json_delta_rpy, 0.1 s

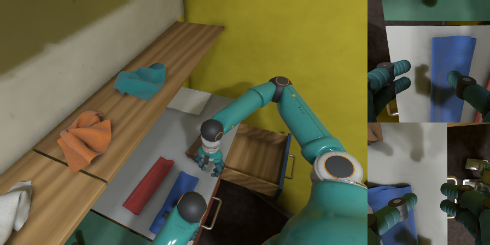R 440 -204 903, 3 0 -100, -100 -8 -3, 28, tips 0 -23 145, 12 22 146, -12 22 147. L 433 38 900, 26 1 -97, 96 4 26, 44, tips 0 31 145, 12 -30 147, -12 -30 146. Base. Camera 239 226 1659, 40 -58 -71, -86 -50 -7

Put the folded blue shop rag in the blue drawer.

{"right": {"position": {"x": 1.1, "y": 4.1, "z": -1.4}, "thumb": {"thumb_x": 0.0, "thumb_y": 1.0, "thumb_z": 0.0}}, "left": {"position": {"x": 1.6, "y": -1.2, "z": -1.4}, "rotation": {"roll": 0.1, "pitch": 0.7, "yaw": 0.3}, "grip": 0.33, "thumb": {"thumb_x": 0.0, "thumb_y": -3.2, "thumb_z": 0.1}, "index": {"index_x": 0.0, "index_y": 2.6, "index_z": 0.0}, "middle": {"middle_x": 0.0, "middle_y": 2.6, "middle_z": 0.0}}}
